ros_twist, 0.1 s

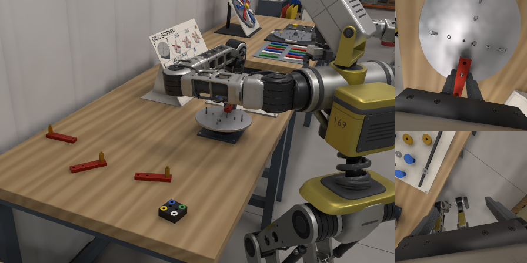R 378 -189 162, 0 0 -100, 0 -100 0, 110. L 401 163 79, 0 0 -100, 70 71 0, 24. Base. Camera -810 827 662, 81 -36 -45, -38 -92 5

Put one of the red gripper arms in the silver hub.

right_twist: {linear: {x: 0.000, y: 0.000, z: 0.000}, angular: {x: 0.00, y: 0.00, z: 0.00}}
right_gripper: {position: 0.110}
left_twist: {linear: {x: 0.000, y: 0.000, z: -0.027}, angular: {x: 0.00, y: 0.00, z: 0.00}}
left_gripper: {position: 0.000}
cmd_vel: {linear: {x: 0.000, y: 0.000}, angular: {z: 0.00}}
